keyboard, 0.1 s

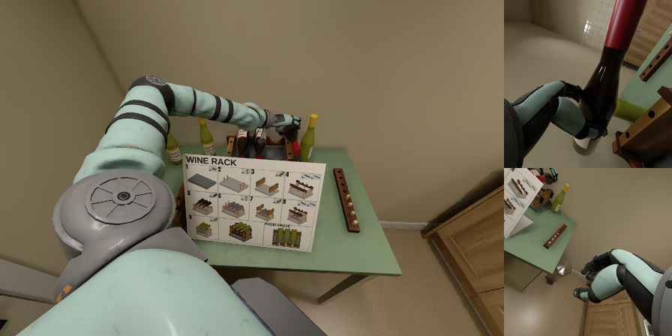R 417 288 1, 0 100 0, 33 0 94, 26, tips 12 20 105, 20 59 105, 6 59 105. L 140 435 609, 39 81 44, -89 45 -6, 51, tips 14 -8 105, 20 -72 105, 5 -72 105. Base. Head 42 46. Camera 640, -1 73 68, 100 2 0

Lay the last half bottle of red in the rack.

L> a10 f14 w12 i1 e1 j3 x15
